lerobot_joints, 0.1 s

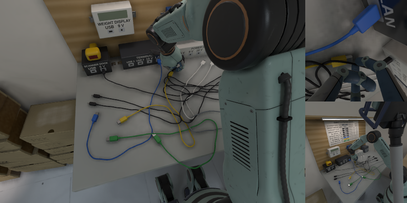R joints -5 22 93 -33 51 94, 540 -52 867, 15 -39 -91, 33 -85 42, 13, tips 0 28 102, 7 2 144, -7 2 144. Torso joints 133. Base. Head -15 56. Camera 55 192 1371, 54 -14 -83, -26 -97 0
{"j1.pos": -5.2, "j2.pos": 22.1, "j3.pos": 92.5, "j4.pos": -32.5, "j5.pos": 51.4, "j6.pos": 93.8, "grip.pos": 9, "thumb_x.pos": 0.0, "thumb_y.pos": 28.4, "thumb_z.pos": 102.4, "index_x.pos": 7.0, "index_y.pos": 2.1, "index_z.pos": 144.3, "middle_x.pos": -7.4, "middle_y.pos": 2.3, "middle_z.pos": 144.3, "t1.pos": 133.2, "forward.pos": 0.0, "left.pos": 0.0, "turn_left.pos": 0.0, "pan.pos": -14.9, "tilt.pos": 55.9}

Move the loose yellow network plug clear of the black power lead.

{"j1.pos": -5.3, "j2.pos": 21.4, "j3.pos": 92.1, "j4.pos": -32.1, "j5.pos": 52.3, "j6.pos": 93.2, "grip.pos": 0, "thumb_x.pos": 0.0, "thumb_y.pos": 28.2, "thumb_z.pos": 101.9, "index_x.pos": 1.0, "index_y.pos": 0.6, "index_z.pos": 141.6, "middle_x.pos": -0.7, "middle_y.pos": 0.7, "middle_z.pos": 141.2, "t1.pos": 133.2, "forward.pos": 0.1, "left.pos": 0.0, "turn_left.pos": 0.0, "pan.pos": -14.9, "tilt.pos": 55.9}
